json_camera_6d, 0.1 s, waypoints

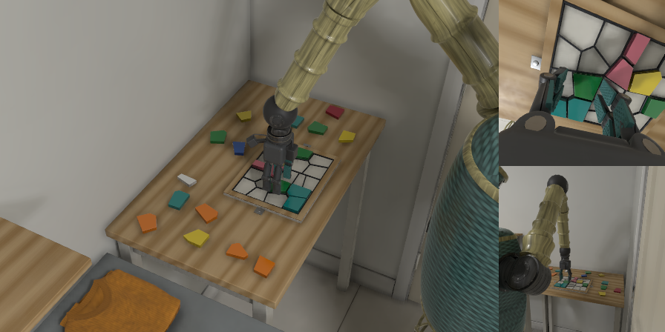R 76 36 1661, 0 75 66, 44 -60 67, 59. Base. Camera 1173, -1 -75 -66
{"arm": {"position": [0.076, 0.036, 1.661], "rotation": [-0.898, -0.294, 0.327, 0.440, -0.596, 0.672], "gripper": 0.059}, "base": [0.000, 0.000, 0.000]}

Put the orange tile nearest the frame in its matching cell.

{"arm": {"position": [0.027, 0.044, 1.637], "rotation": [-0.980, -0.129, 0.154, 0.200, -0.651, 0.732], "gripper": 0.074}, "base": [0.000, 0.000, 0.001]}
